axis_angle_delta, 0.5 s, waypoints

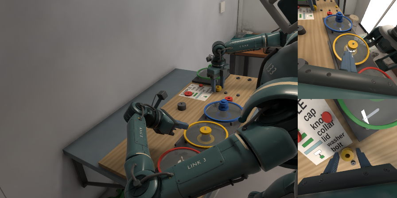R 440 -406 889, 0 0 -100, -36 -93 0, 50. L 384 49 959, -42 -72 -55, -86 50 0, 0. Base. Camera 17 674 1478, 56 -68 -48, -81 -58 -12

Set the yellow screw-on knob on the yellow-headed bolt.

right position: 0.0 0.0 0.0; gripper: 0.0
left position: 0.0 0.0 0.0
base: 0.0 0.0 0.0
